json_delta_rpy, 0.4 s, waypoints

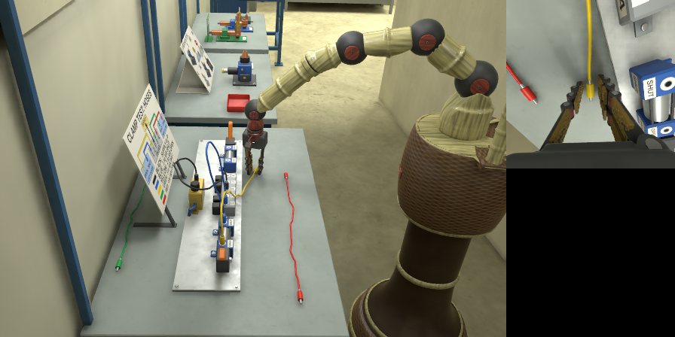R 762 -42 872, -1 -9 -100, 99 -11 0, 29. Base. Camera 520 1502 1880, 13 -83 -54, -98 -18 3

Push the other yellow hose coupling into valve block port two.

{"arm": {"position": {"x": -1.4, "y": -0.3, "z": -3.0}, "rotation": {"roll": -0.2, "pitch": 0.4, "yaw": 0.0}, "grip": 0.00}}
